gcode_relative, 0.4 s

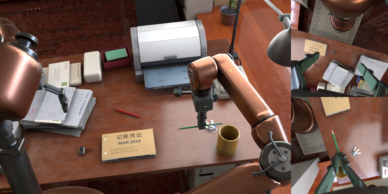R 538 -472 892, 0 -7 -100, 100 1 0, 6. L 494 58 1101, 0 0 -100, 0 100 0, 138. Camera -160 -258 1810, 69 -1 -73, -9 -99 -7

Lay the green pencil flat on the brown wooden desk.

T1 G91 G1 X8.6 Y42.6 Z-74.5 A0.0 B0.0 C0.0 S0.0
T2 G91 G1 X0.0 Y0.1 Z0.0
